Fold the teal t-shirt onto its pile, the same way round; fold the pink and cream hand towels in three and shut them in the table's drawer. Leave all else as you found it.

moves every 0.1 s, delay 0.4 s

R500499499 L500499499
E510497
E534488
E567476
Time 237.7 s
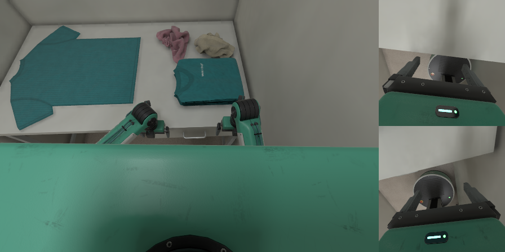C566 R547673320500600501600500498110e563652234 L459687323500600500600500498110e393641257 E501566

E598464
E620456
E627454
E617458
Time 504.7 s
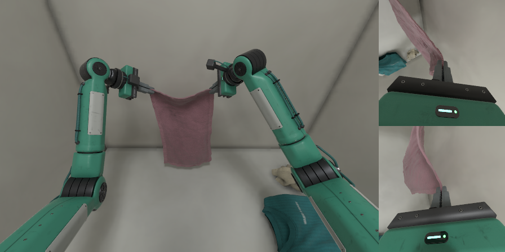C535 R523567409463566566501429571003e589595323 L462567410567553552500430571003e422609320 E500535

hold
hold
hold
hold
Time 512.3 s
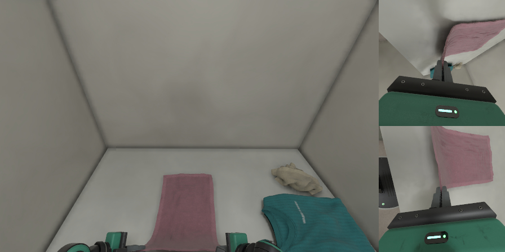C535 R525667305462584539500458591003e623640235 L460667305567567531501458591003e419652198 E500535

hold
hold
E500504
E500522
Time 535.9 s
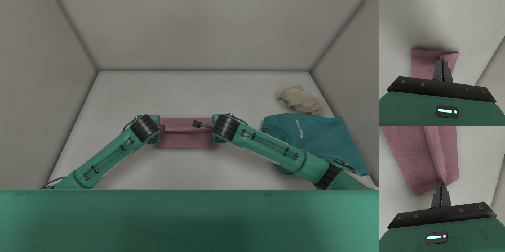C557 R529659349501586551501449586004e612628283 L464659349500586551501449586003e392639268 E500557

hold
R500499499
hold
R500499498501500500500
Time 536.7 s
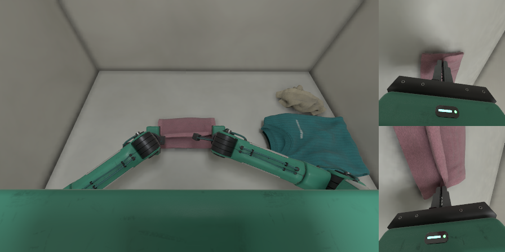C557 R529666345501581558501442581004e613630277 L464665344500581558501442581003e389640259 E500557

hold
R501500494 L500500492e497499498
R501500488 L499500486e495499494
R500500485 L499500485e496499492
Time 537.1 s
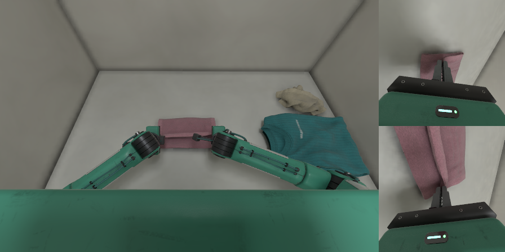C557 R529666345500581559501441581004e614630277 L464665345500581558501442581003e389640260 E500557

R500499487 L499499488e497500493
R500500491 L499500491e498500495
R500500493 L500500493e499500497
L500499496
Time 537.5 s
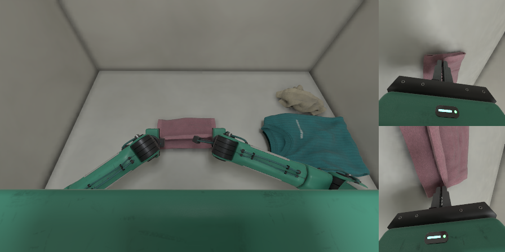C557 R529666342500581559501441581004e614630275 L464665341500581558501442581003e388639258 E500557

hold
hold
hold
hold
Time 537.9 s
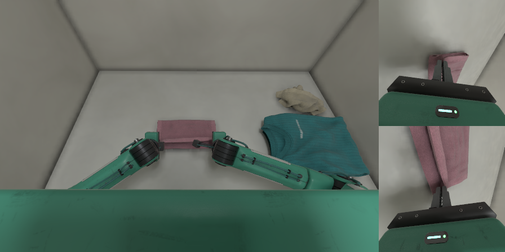C557 R529666338500581559501441581004e615631274 L464666338500581558501442581003e387639256 E500557

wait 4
R500499499499500500510 L500499498500499500510
R500499498499500500515 L500499498499499500515
R500498498499500500500 L500498498499500500500
R500497498498500500510 L500497498499500500510
R500496499 L500497498498500500500
R500496498499500500500e501497505 L500496498
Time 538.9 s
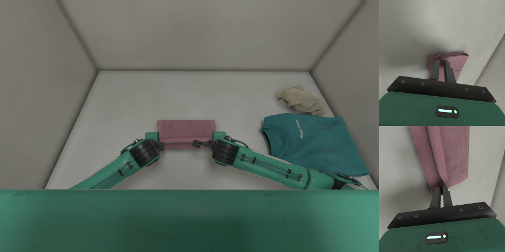C557 R529666338500581558501442581017e615631274 L463666337500581558500442581018e387640255 E500557

R500494496498500500500 L500493496499500500500
R500490493498500500500 L500490494498500500500
R500485491498500500500 L500486491497500500500
R500484490498500500500 L500484490
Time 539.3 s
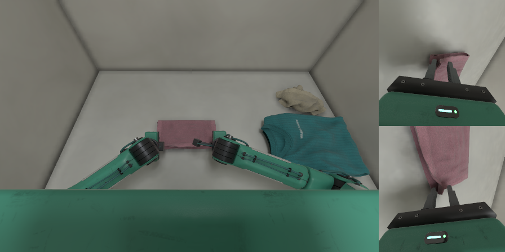C557 R529665338500583556501444583029e615631274 L463665337500583556500444583028e388640256 E500557

R500490493 L500489493499500500500
R500497497
R500499499
hold
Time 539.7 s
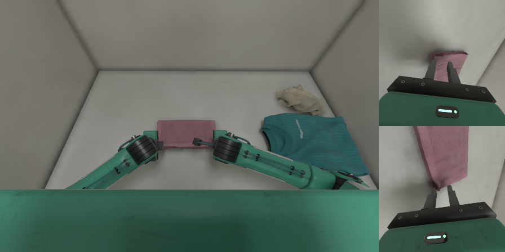C557 R529660335500584554501446584029e615630276 L463660334500585553500447585028e388640257 E500557

L500499499e498498503
R500495499e500496501 L500495499e498494503
R500489499e500489501 L500489499e499489502
R500482499e499483501 L500482499e500483501
R500476499e499480501 L500476499e501480501
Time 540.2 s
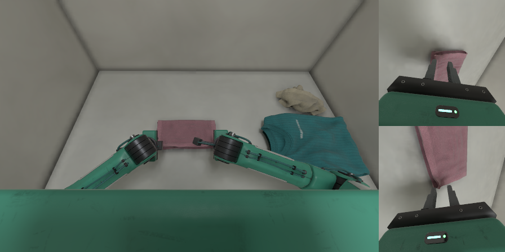C557 R529659334500585553501447585029e615630276 L463658333500585553500447585028e388640257 E500557

R500473499e499478502 L500473499e502479502
R500476499e499479502 L500476499e501479501
R500479499e500479501 L500479499e500479501
R500479499e499479501 L500479499e500479501
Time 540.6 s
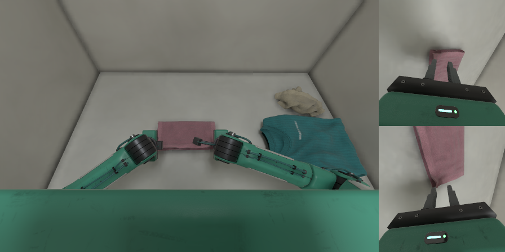C557 R529658334500585553501447585029e615629276 L463658333500585553500447585028e388639258 E500557

R500479499e500479500 L500479499e500479500
R500479499e499479500 L500479499e500479500
R501479499e500479500 L500479499e501479501
R500479499e500479501 L500479499e501479501
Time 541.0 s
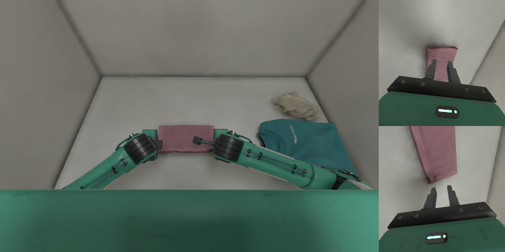C557 R528657334500585553501447585029e615629277 L463657333500585553500447585028e388639258 E500557

R500481499e499480500 L500481499e500480500
R500485499e500481499 L500485499e499480498
R500492499e500488499 Le499487499
R500498499 L500498499
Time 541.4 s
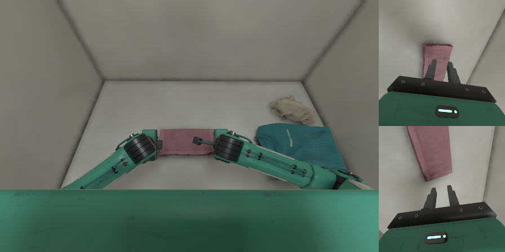C557 R529657334500585553501447585029e615629277 L463657333500585553500447585028e388639258 E500557

hold
hold
hold
R513502487
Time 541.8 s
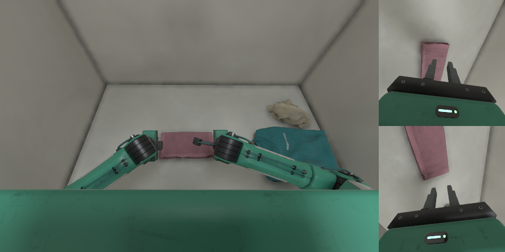C557 R529659334500585553501447585029e615630276 L463659333500585553500447585028e388639258 E500557

R527506475501500500503
R533508470
R532509471502500500500
R530509472
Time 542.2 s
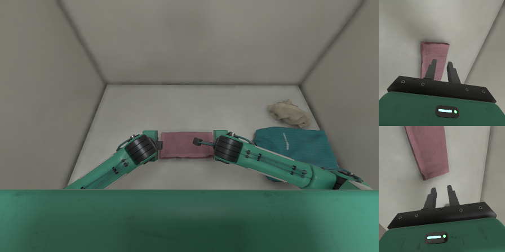C557 R529659334500585553501447585029e615629276 L463658333500585553500447585028e387639258 E500557

R530509472501500500500
R531510471501500499500
R530510470502500499503
R530510470
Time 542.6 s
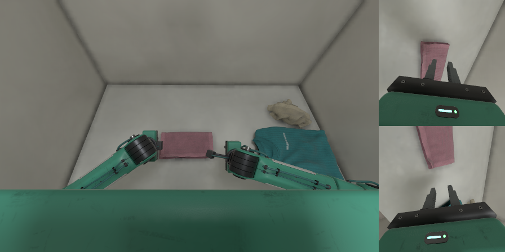C557 R541662323500584555501445584032e629623264 L463658333500585553500447585028e387639258 E500557

R530510470501500500500
R530510470502500500500
R530510468504500500500
R531510466504500500500
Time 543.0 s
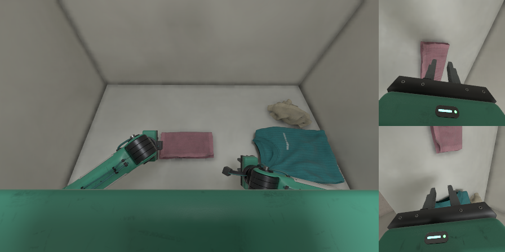C557 R553666312501583556500444583032e642612250 L463658333500585553500447585028e387639258 E500557

R532510464504500500500
R532510463504500500500
R532511463504500500500
R531511466504500500500
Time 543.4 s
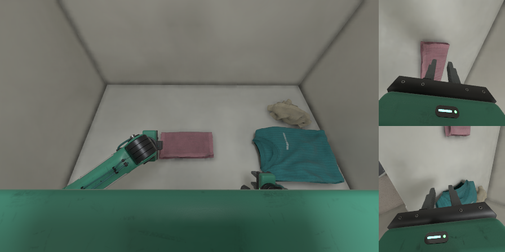C557 R568672297500580559500441580035e651597240 L463658333500585553500447585028e387639258 E500557

R531512467503500500500
R528513470503501500500
R527514472504501499500
R524515478504500499500
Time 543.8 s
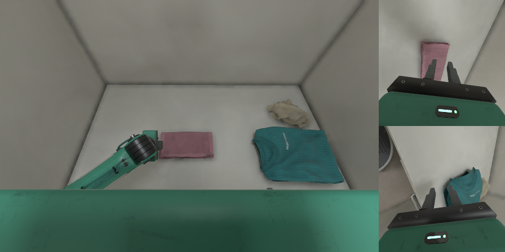C557 R582677282500577564500436577035e657582234 L463658333500585553500447585028e387639258 E500557

R522516483504500500500
R520519487505500500500
R518521490507500500500
R517524492508500500500e494520494
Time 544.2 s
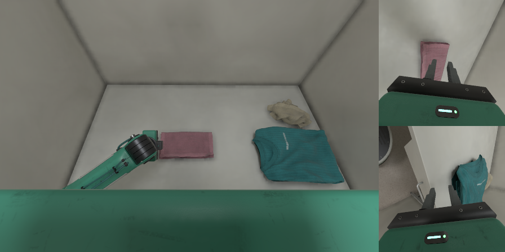C557 R595683268501573568501432573035e658576232 L463658333500585553500447585028e387639258 E500557

R516528492508500499500e492525494
R515531494508500499500
R514533494508500500500
R513536495507501500500
